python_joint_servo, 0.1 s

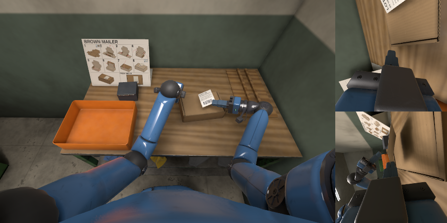R joints 34 17 86 77 -102 1, 553 -281 956, 42 87 -26, 3 -31 -95, 0. L joints -32 26 98 -4 -85 -84, 610 -94 974, 56 -27 -78, -72 32 -62, 0. Torso joints 651. Base. Head -3 56. Camera 101 -4 1565, 56 -3 -83, -5 -100 0
right.servo_j([0.599, 0.299, 1.501, 1.340, -1.775, 0.022])
right.gripper.move(0.000)
left.servo_j([-0.553, 0.448, 1.709, -0.066, -1.489, -1.459])
left.gripper.move(0.000)
torso.move(0.651)
base.move(0.000, 0.000, 0.000)
head.move(-0.052, 0.979)

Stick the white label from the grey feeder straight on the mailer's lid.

right.servo_j([0.599, 0.298, 1.503, 1.340, -1.775, 0.023])
left.servo_j([-0.592, 0.490, 1.629, -0.068, -1.426, -1.473])
